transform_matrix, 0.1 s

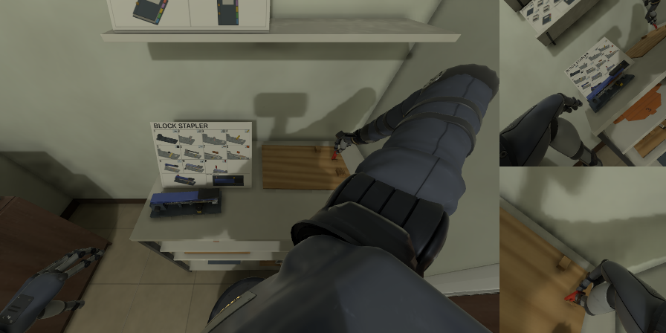R 283 -777 883, 1 0 -100, 75 -66 0, 0, tips 15 40 124, 19 53 126, 6 43 66, -10 40 59, -21 40 54. L 424 224 957, 27 -32 -91, -58 70 -42, 96, tips 15 12 123, 21 -106 124, 4 -106 125, -13 -107 122, -28 -104 102. Base. Head -41 49. Camera 109 -51 1467, 49 -42 -76, -65 -76 0
right matrix: 0.660 0.751 0.005 0.283 0.751 -0.660 0.005 -0.777 0.007 0.001 -1.000 0.883; gripper: 0.000; thumb: 0.015 0.040 0.124; index: 0.019 0.053 0.126; middle: 0.006 0.043 0.066; ring: -0.010 0.040 0.059; little: -0.021 0.040 0.054
left matrix: -0.767 -0.580 0.275 0.424 -0.642 0.695 -0.323 0.224 -0.004 -0.424 -0.906 0.957; gripper: 0.096; thumb: 0.015 0.012 0.123; index: 0.021 -0.106 0.124; middle: 0.004 -0.106 0.125; ring: -0.013 -0.107 0.122; little: -0.028 -0.104 0.102
base: 0.000 0.000 0.000
head: -0.707 0.862

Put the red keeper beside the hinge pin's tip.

right matrix: 0.660 0.751 0.003 0.290 0.751 -0.660 0.006 -0.756 0.006 -0.001 -1.000 0.891; thumb: 0.017 0.052 0.119; index: 0.019 0.038 0.119; middle: 0.006 0.043 0.064; ring: -0.010 0.041 0.056; little: -0.021 0.041 0.052
left matrix: -0.767 -0.580 0.275 0.424 -0.642 0.695 -0.324 0.225 -0.003 -0.425 -0.905 0.957
